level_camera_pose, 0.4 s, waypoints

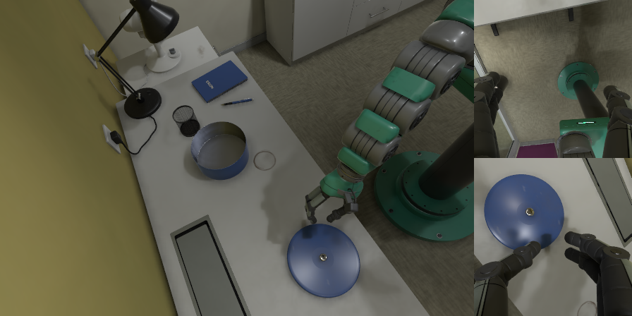R 112 693 211, -34 87 -35, -94 -34 8, 30, tips 0 -24 146, 12 23 147, -12 23 147. L 462 507 139, 0 100 0, -22 0 98, 126, tips 0 75 145, 12 -74 147, -12 -74 147. Camera 854, -13 86 49, 99 15 0
R528673303466587465406466508030t500500500i500500500m500500500 L616627285500600500478500598126t500500500i500500500m500500500

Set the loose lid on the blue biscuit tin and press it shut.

R529688283460582458411477539030
